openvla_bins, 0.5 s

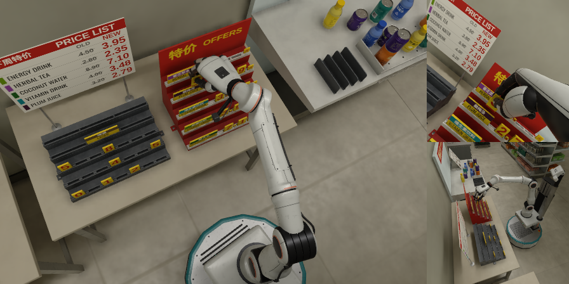R -48 -213 1211, -32 4 95, -52 -85 -14, 0, tips 26 76 170, 32 97 182, 5 91 182, -13 47 96, -28 47 89. Base. Camera 1353, 9 -36 -93

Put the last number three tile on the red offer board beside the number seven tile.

195 69 151 128 128 125 0 128 128 128 128 128 128 128 128 128 128 128 128 128 128 128 128 128 128
